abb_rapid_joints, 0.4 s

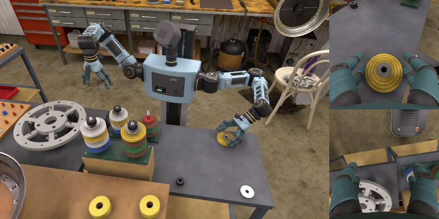R joints 13 136 16 108 -36 100 114, 328 -314 985, 0 0 -100, 0 100 0, 112, tips 19 -66 131, 19 66 131, -19 66 131, -19 -66 131. L joints 91 126 -87 126 -45 66 -152, 334 363 806, 44 -63 -64, -82 -58 0, 82, tips 19 49 131, 19 -50 131, -19 -50 131, -19 50 131. Torso joints 439. Base. Camera 1088 273 1610, -71 -21 -67, -29 96 1
T_ROB_R: MoveAbsJ [13.0,136.5,16.0,107.6,-36.2,99.7,113.8], vmax, fine, tool0;
T_ROB_R: g_MoveTo 111.7;
T_ROB_R: Set_thumb [18.6,-65.9,131.2];
T_ROB_R: Set_index [18.6,65.7,131.2];
T_ROB_R: Set_middle [-18.6,65.7,131.2];
T_ROB_R: Set_ring [-18.6,-65.7,131.2];
T_ROB_L: MoveAbsJ [91.3,125.8,-86.6,126.2,-45.2,66.2,-152.1], vmax, fine, tool0;
T_ROB_L: g_MoveTo 82.3;
T_ROB_L: Set_thumb [18.6,48.7,130.9];
T_ROB_L: Set_index [18.6,-49.8,131.0];
T_ROB_L: Set_middle [-18.6,-50.3,130.8];
T_ROB_L: Set_ring [-18.6,50.4,130.6];
Set_torso [438.8];
Set_base [0.0,0.0,0.0];

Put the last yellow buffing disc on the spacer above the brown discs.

T_ROB_L: MoveAbsJ [91.3,125.7,-85.9,126.2,-45.0,66.7,-151.6], vmax, fine, tool0;
T_ROB_L: g_MoveTo 72.3;
T_ROB_L: Set_thumb [18.6,47.2,131.2];
T_ROB_L: Set_index [18.6,-47.0,130.8];
T_ROB_L: Set_middle [-18.6,-47.2,131.0];
T_ROB_L: Set_ring [-18.6,46.5,130.9];
